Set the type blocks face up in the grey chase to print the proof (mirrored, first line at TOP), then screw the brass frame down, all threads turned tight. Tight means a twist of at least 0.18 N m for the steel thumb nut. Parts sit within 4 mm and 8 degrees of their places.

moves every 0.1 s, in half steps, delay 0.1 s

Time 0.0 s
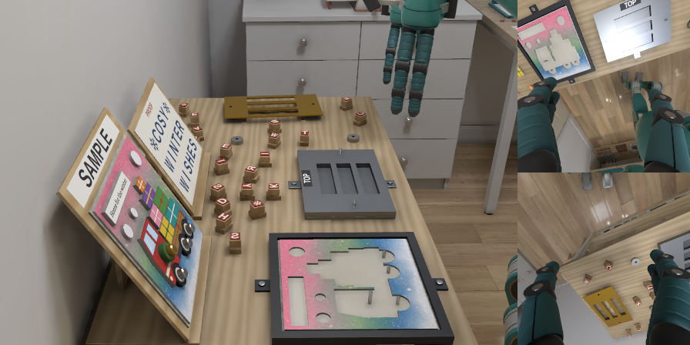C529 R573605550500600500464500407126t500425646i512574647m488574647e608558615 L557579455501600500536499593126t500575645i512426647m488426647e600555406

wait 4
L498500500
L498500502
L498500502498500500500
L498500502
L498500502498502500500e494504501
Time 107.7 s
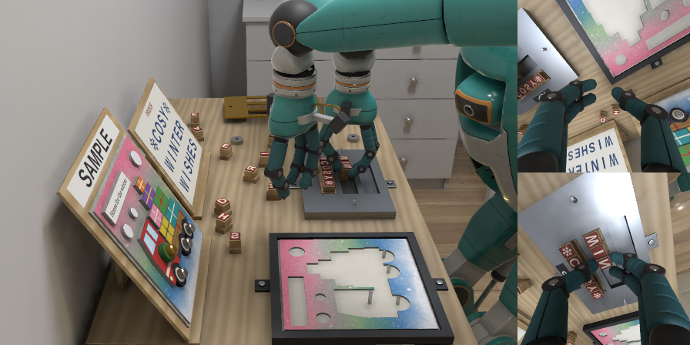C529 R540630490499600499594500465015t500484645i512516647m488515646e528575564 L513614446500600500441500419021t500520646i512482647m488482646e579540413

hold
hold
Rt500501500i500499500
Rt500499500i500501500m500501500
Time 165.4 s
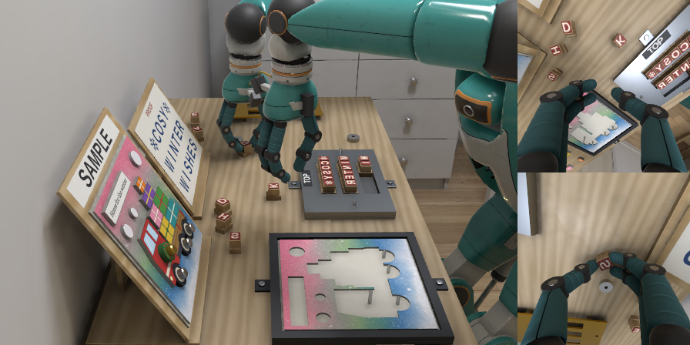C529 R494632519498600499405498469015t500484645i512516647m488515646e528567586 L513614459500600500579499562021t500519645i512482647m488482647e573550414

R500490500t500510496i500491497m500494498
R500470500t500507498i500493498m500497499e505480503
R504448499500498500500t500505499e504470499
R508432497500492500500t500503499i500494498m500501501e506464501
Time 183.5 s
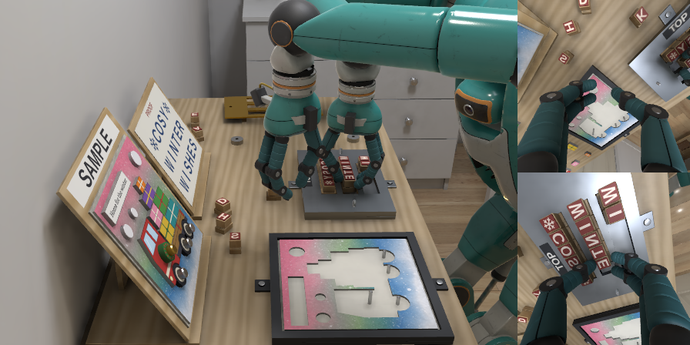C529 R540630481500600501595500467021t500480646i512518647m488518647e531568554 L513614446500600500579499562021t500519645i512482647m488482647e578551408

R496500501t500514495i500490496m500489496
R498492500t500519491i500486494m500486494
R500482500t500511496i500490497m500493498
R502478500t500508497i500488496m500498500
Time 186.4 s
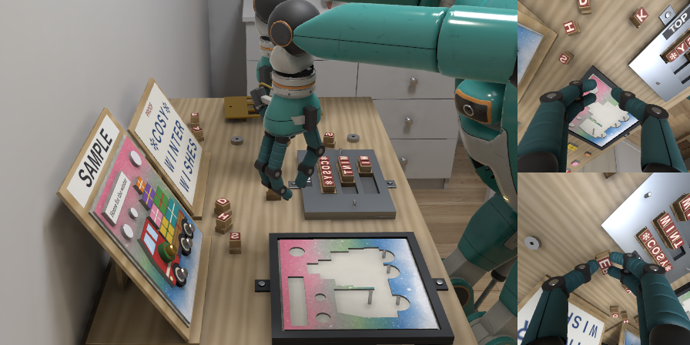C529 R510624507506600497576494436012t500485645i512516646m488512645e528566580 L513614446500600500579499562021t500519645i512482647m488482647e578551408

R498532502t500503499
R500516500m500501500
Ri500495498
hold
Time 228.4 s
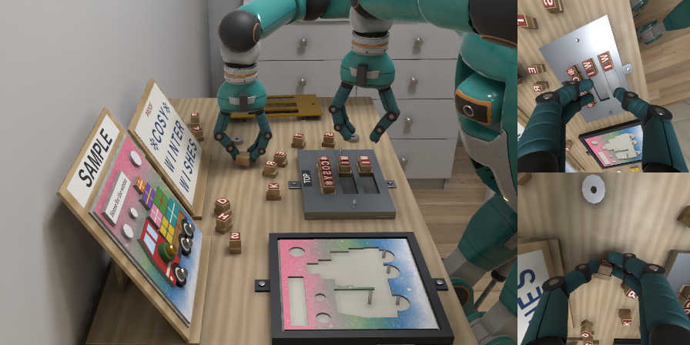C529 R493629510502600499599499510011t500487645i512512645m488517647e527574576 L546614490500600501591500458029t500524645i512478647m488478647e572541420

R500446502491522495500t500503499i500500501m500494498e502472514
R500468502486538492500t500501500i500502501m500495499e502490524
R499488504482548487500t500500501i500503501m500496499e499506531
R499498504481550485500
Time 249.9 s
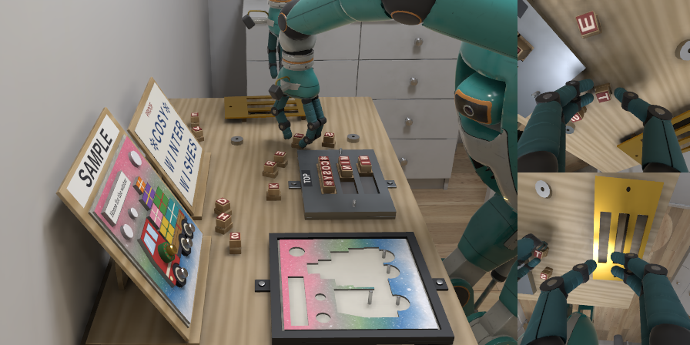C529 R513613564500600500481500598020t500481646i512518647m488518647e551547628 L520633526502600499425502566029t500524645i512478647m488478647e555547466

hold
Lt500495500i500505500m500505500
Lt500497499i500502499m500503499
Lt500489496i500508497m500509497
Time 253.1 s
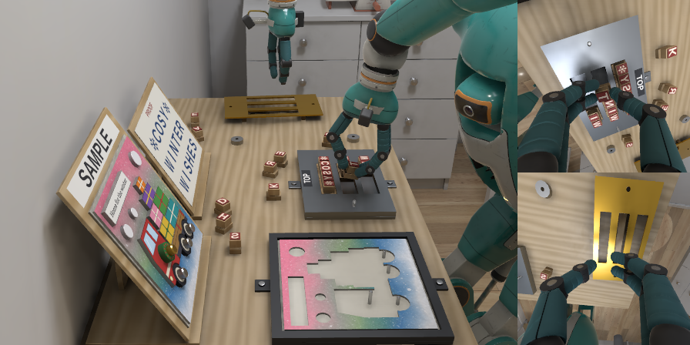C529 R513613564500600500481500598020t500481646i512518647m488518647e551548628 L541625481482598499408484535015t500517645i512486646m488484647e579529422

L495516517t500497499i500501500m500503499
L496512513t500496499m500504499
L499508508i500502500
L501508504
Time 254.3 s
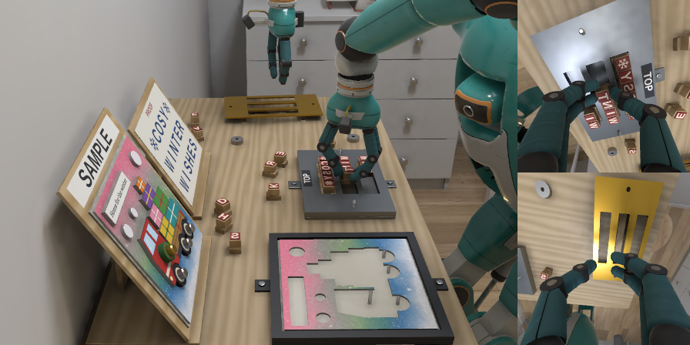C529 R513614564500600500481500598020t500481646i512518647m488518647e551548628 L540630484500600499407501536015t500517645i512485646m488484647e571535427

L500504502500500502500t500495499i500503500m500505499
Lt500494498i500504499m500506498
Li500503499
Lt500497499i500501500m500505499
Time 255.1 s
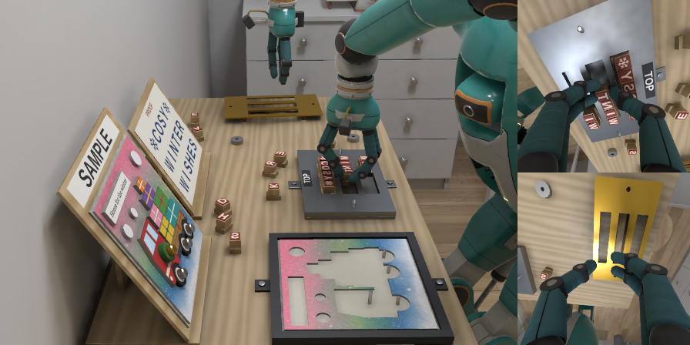C529 R513613564500600500481500598020t500481646i512518647m488518647e551548628 L540630484499600499407500536014t500516646i512487646m488484647e571535427

Li500501500m500499500
Lt500501500i500499500m500498500
Lt500503500i500498500m500497500
hold
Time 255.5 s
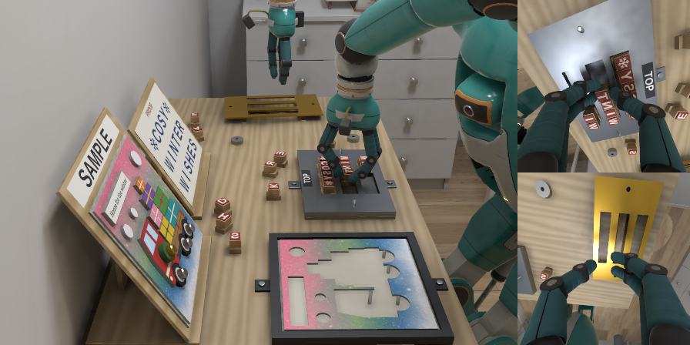C529 R513613564500600500481500598020t500481646i512518647m488518647e551548628 L540630484499600499407500536017t500518646i512486646m488482647e571535427

Li500497500
hold
Li500498500
L500490500
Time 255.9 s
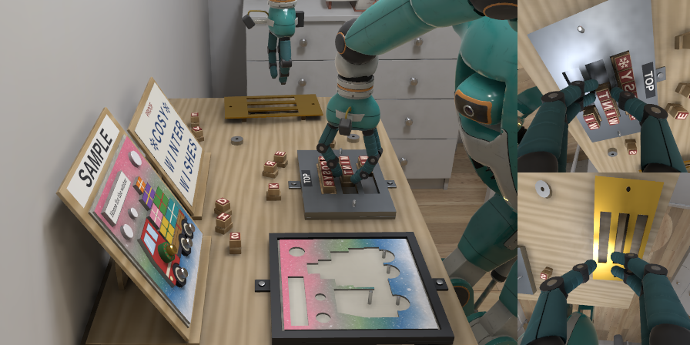C529 R513614564500600500481500598020t500481646i512518647m488518647e551548628 L540630484499600499407500536020t500519646i512484646m488481647e571535427

L500474500
L493454505500502500500e514478500
L480436514500506500500i500499500m500501499e512474510
L458442529500514498500e491488528
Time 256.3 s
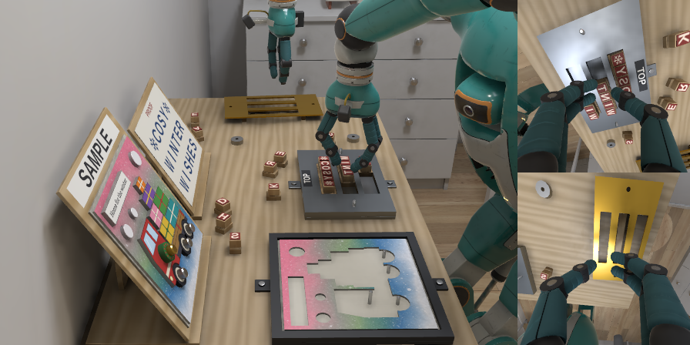C529 R513613564500600500481500598020t500481646i512518647m488518647e551547628 L538621486499600499407500538020t500519646i512483646m488481647e574531427

L430468553500522498500e464510551
L410490566500526498500e445530572
L404500569502528498500e443540583
L415506561502526498500
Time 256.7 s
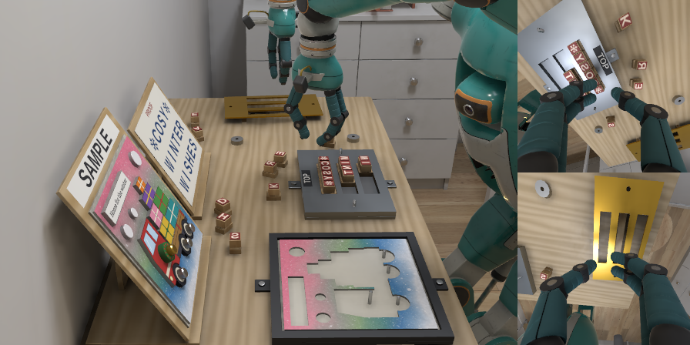C529 R512614564500600500482500598020t500481646i512518647m488518647e551547628 L520617499501600499416501554020t500519646i512482646m488482646e564536442

L431520550500520500500i500499500
L455528532500512502500
L478528516500506502500
L492518503
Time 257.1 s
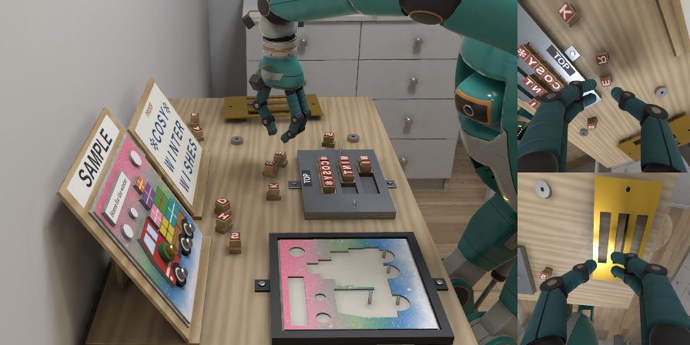C529 R513613564500600500481500598020t500481646i512518647m488518647e551547628 L510622507502600499423502563021t500519646i512482646m488482646e557544452

L498508498
L500502500
hold
L500500500
hold
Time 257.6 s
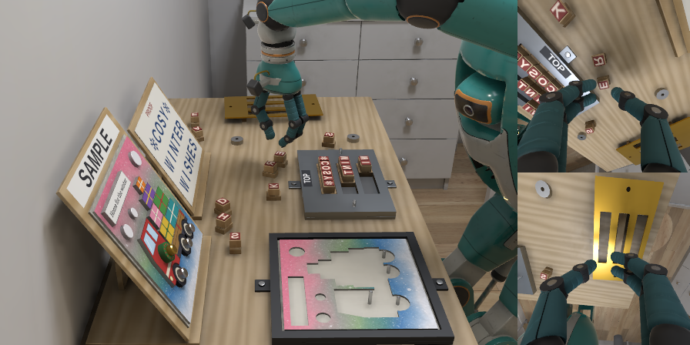C529 R513613564500600500481500598020t500481646i512518647m488518647e551547628 L510623506501600499422502563021t500519646i512482646m488482646e557545452

hold
L500514500500506500500t500504500i500496500m500496500
L500528500500510500500
L500538502500510500500m500496500
L500536500500506500500
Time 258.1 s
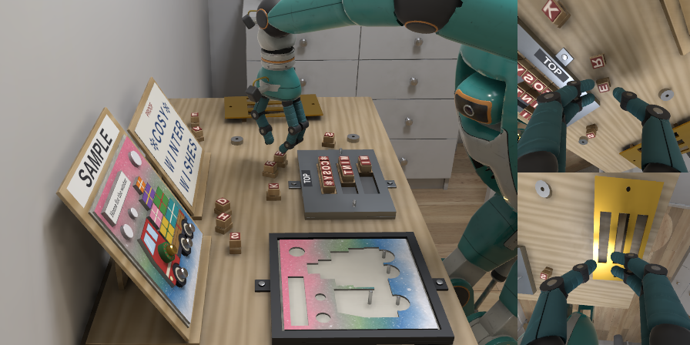C529 R513614564500600500481500598020t500481646i512518647m488518647e551547628 L510628507501600499426502567028t500523646i512478646m488478646e556547452

L500530500
L500520500
L500512500
hold
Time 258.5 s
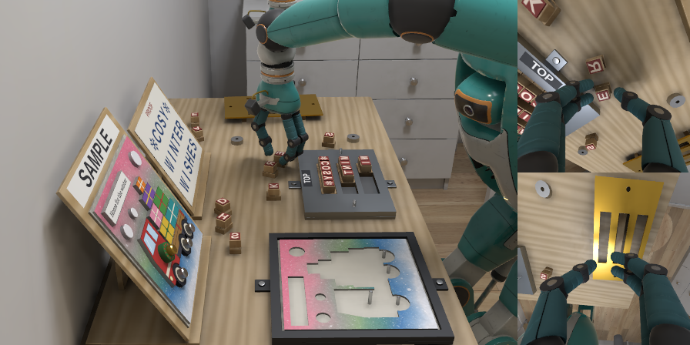C529 R513613564500600500481500598020t500481646i512518647m488518647e551547628 L510633507502600499427502568029t500523646i512478646m488477646e555550453

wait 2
Lt500494500i500504500m500505500
hold
Li500504500
Lt500497500i500504500m500504500
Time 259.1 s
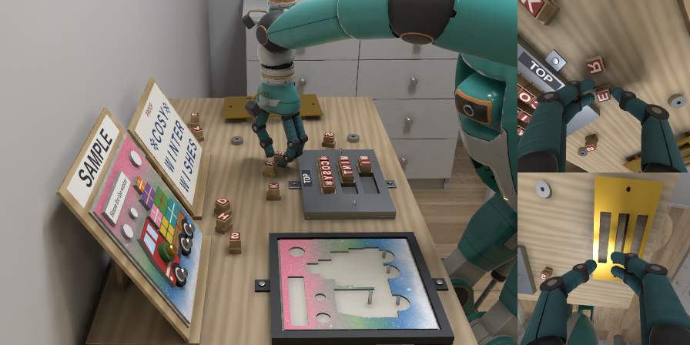C529 R513613564500600500481500598020t500481646i512518647m488518647e551547628 L510633507502600499427502568020t500518646i512481646m488482646e555550453

Lt500494498i500504499m500504499
Lt500499500i500502500m500502500
L500490500t500497499
L500472500t500495498i500503499m500505498
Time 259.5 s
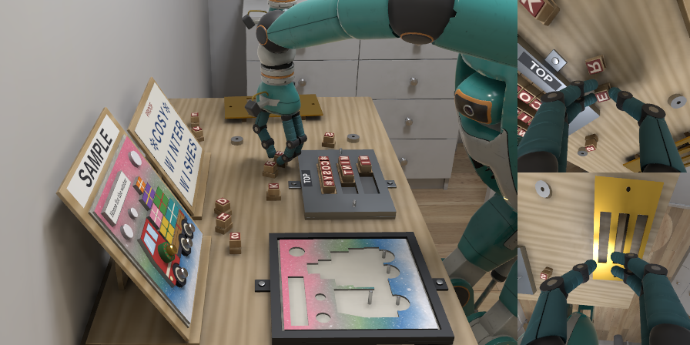C529 R513614564500600500481500598020t500481646i512518647m488518647e551547628 L510632507502600499427502568016t500516645i512484646m488483647e555550452

L502452498t500493498m500506498
L505438495t500495498m500505498
L521438480501492504500t500496499i500501500m500504499
L549454455499482508500t500498499e541440440
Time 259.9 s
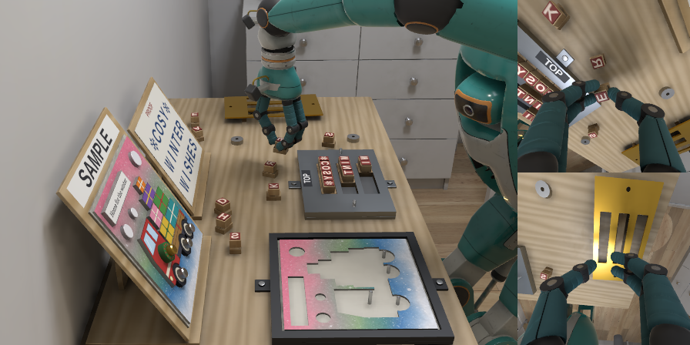C529 R513613564500600500481500598020t500481646i512518647m488518647e551547628 L511622506501600499426501567012t500514645i512487645m488483646e559543449

L571472431500474512500t500499500i500499501m500504499e557434417
L584490421502470514500i500498501m500503499
L587500418503468516500t500499500
L589504418503468516500t500499500i500498500m500502499
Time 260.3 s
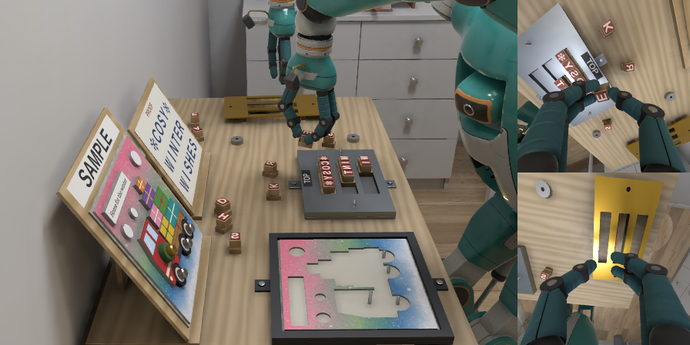C529 R513614564500600500481500598020t500481646i512518647m488518647e551547628 L526617491491600500414492551014t500515645i512486646m488483647e573530430

L576516432502474512500
L555540452503480506500t500500499e535498457
L530548473500488502500m500502500
L510538490t500499500
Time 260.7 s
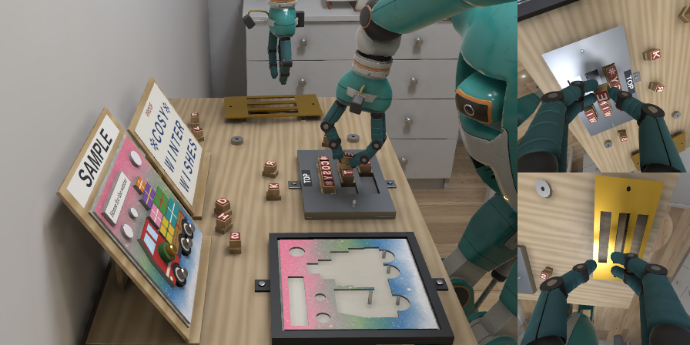C529 R513614564500600500481500598020t500481646i512518647m488518647e551547628 L540622477482598500408483535015t500516645i512484646m488483646e581529419

L502524498500500500500t500496499i500502500m500504499
Lt500493498i500504499m500507498
hold
Lt500496499i500502500m500505499
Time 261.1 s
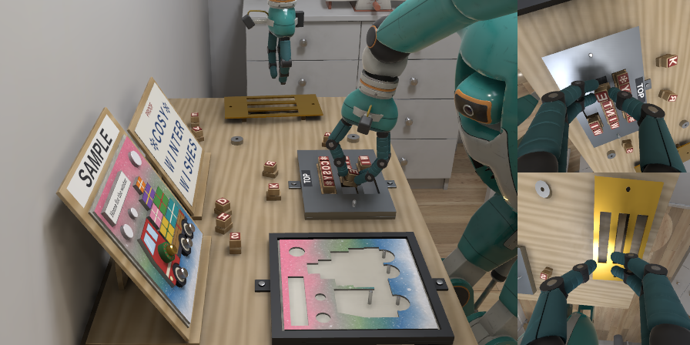C529 R513613564500600500481500598020t500481646i512518647m488518647e551547628 L541626477482598499408483534013t500514645i512486646m488483647e580530419

Lt500498500i500499501m500504499
Lt500499500
Li500498501m500504499
Lt500499500i500498500m500503499
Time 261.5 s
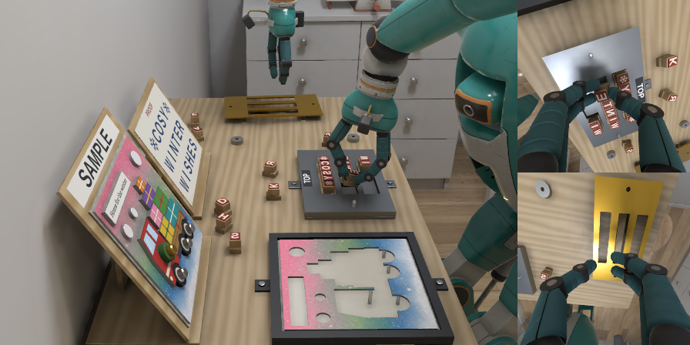C529 R513613564500600500481500598020t500481646i512518647m488518647e551547628 L541626477482598499408483534013t500515646i512486646m488483647e580530419

hold
L499502506499502496500t500500499m500502499
L496508515499508492500t500499499i500499500
L495512517501508492500
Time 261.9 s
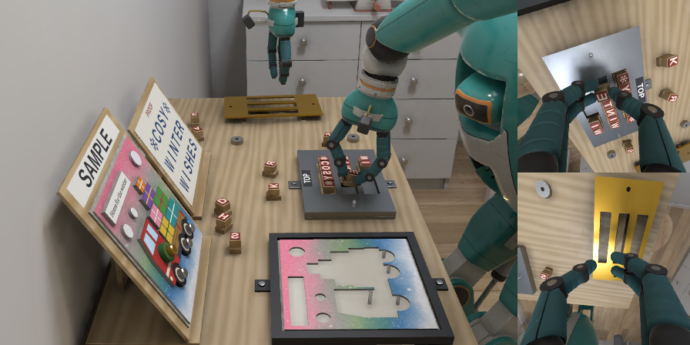C529 R513613564500600500481500598020t500481646i512518647m488518647e551547628 L540627478485599499408486537015t500516646i512485646m488483647e579531421

L496510511501504494500t500499500
L500506502
L504504499500500498500m500503499
L500504498500500490500m500502499
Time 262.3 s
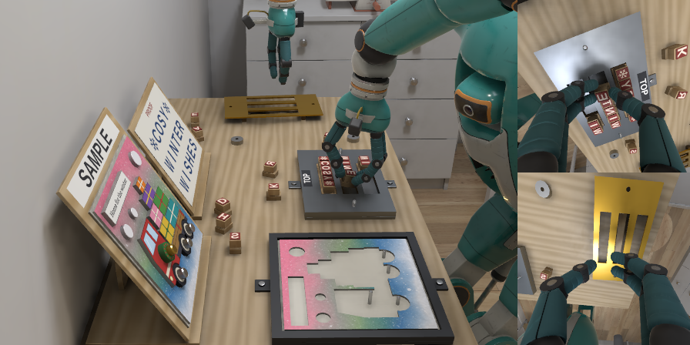C529 R513613564500600500481500598020t500481646i512518647m488518647e551547628 L540629479488599500408489538015t500516646i512484646m488483647e577532422

L494502499500500478500
L492504501500500474500
L494506503501500480500m500501500
L498506502
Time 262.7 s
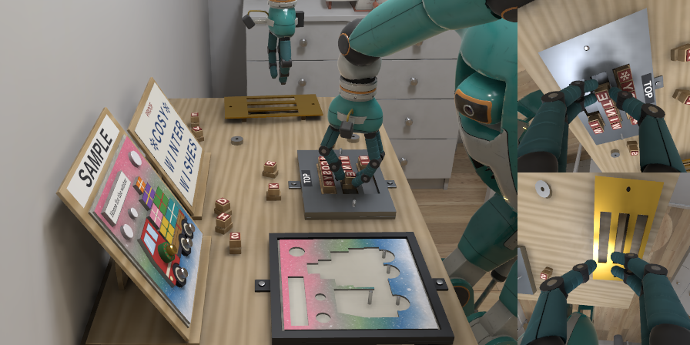C529 R513614564500600500481500598020t500481646i512518647m488518647e551547628 L540629480503600500408503538015t500516646i512484646m488483646e573536423

L500506502
L500504502498500502500
hold
hold
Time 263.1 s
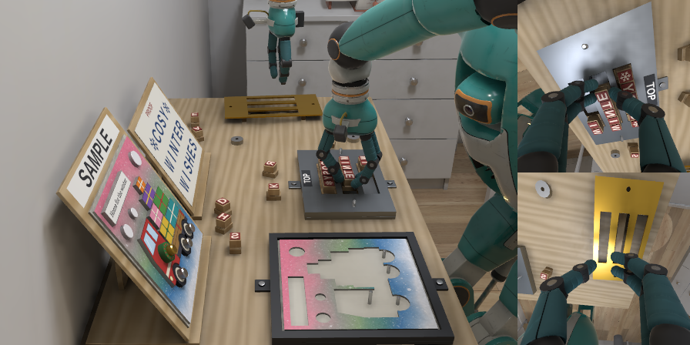C529 R513613564500600500481500598020t500481646i512518647m488518647e551547628 L540630480504600499408504538015t500516646i512484646m488483647e572536424

hold
Lt500499500m500501500
Lt500501500m500501500
Lt500502500i500498500m500498500
Lt500503500m500497500
Li500499500
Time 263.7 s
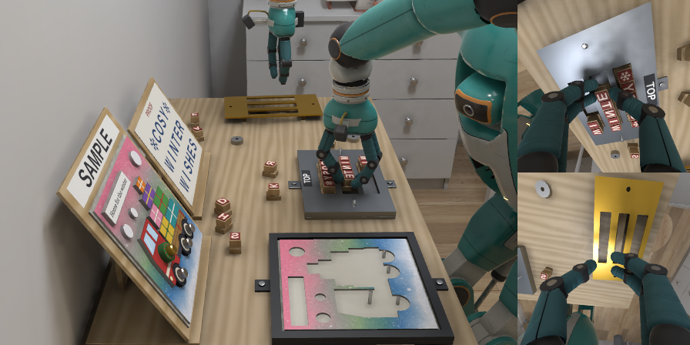C529 R513613564500600500481500598020t500481646i512518647m488518647e551547628 L540630480504600499408504538018t500517646i512483646m488481647e572536424

Lm500499500
L498490500m500501500
L498474500
L492454503500502500500t500502500e514476502
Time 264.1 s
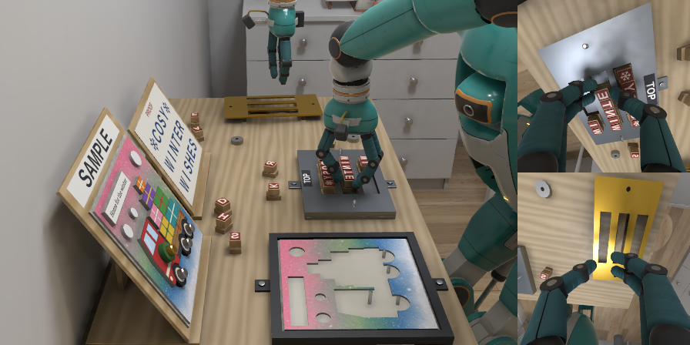C529 R513614564500600500481500598020t500481646i512518647m488518647e551547628 L539629480504600499408504538020t500518646i512483646m488480647e573535424

L477436510500506500500m500501500
L451442525500514500500i500499500
L420468540500522502500
L399490548500526502500
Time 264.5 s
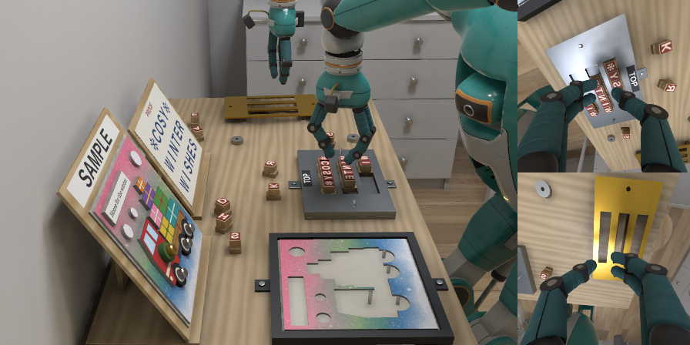C529 R513613564500600500481500598020t500481646i512518647m488518647e551547628 L532617484504600499411503545021t500520646i512482646m488481647e571533430

L393500551500526502500
L402508545501524504500t500499500
L419520538501520504500
L447528523500514502500
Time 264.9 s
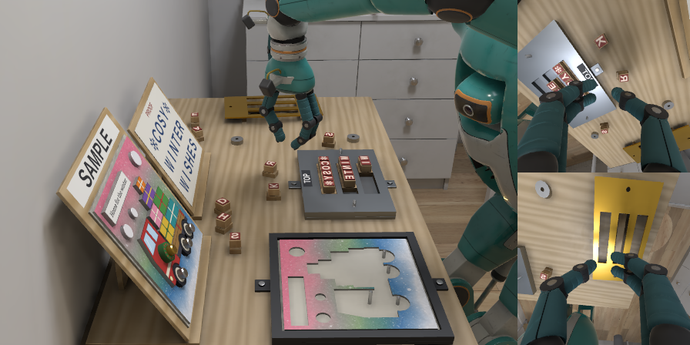C529 R513614564500600500481500598020t500481646i512518647m488518647e551547628 L510618494503600499420503561021t500520646i512482646m488482647e560543444

L474528513
L492520503500502502500
hold
L500502498
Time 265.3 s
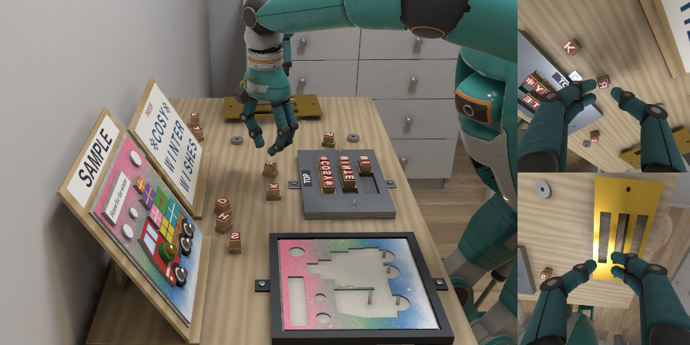C529 R513613564500600500481500598020t500481646i512518647m488518647e551547628 L505623497502600499424502564020t500519646i512482646m488482647e557547447

hold
hold
hold
L500514500500504500500t500504500i500496500m500496500e501498504
L500528502500508500500t500505500e499504504
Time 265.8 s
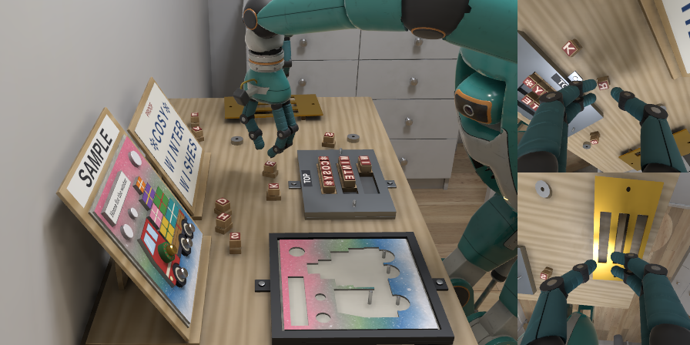C529 R513613564500600500481500598020t500481646i512518647m488518647e551547628 L505623496502600499424502565020t500519646i512482646m488482647e557546447

L500534502500508500500e496516499
L500536500500506500500
L500532500
L498520500
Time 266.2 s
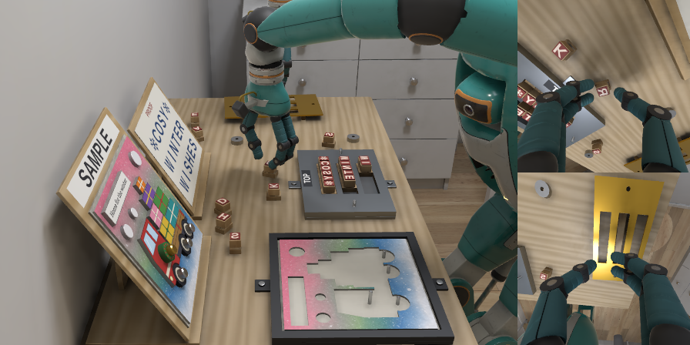C529 R513614564500600500481500598020t500481646i512518647m488518647e551547628 L505631497502600499427502569029t500524646i512478646m488478647e556550448

L500512500
hold
hold
hold
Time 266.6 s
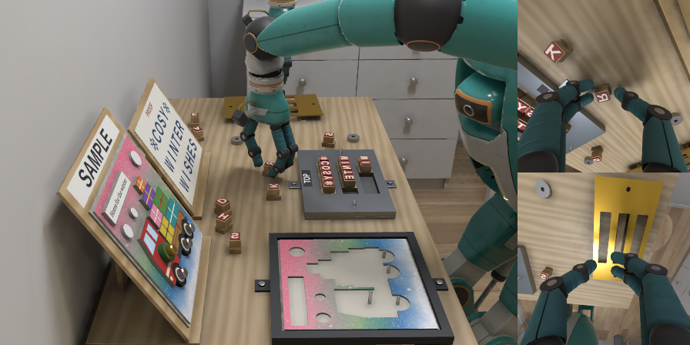C529 R513613564500600500481500598020t500481646i512518647m488518647e551547628 L505633497502600499427502569029t500524646i512478646m488478647e556551448

Lt500494500i500504500m500506500
hold
Lt500494500i500504501
Lt500499499i500501500m500501499
Lt500494498i500504499m500505499
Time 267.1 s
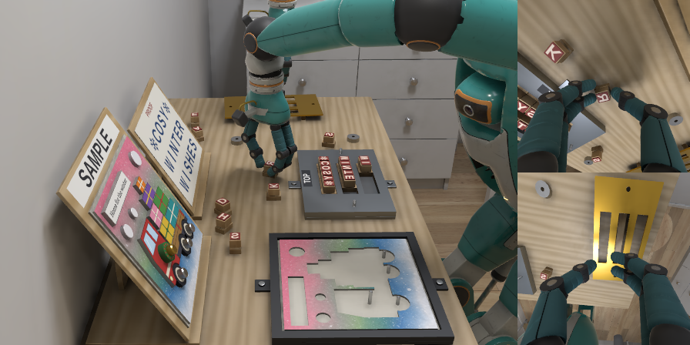C529 R513613564500600500481500598020t500481646i512518647m488518647e551547628 L505633497502600499427502569019t500518646i512482647m488483647e556551448

Lt500499500i500503500m500501500
Lt500496499i500503499m500503499
Lt500492497i500506498m500507497
L500490500t500489495i500507497m500509496
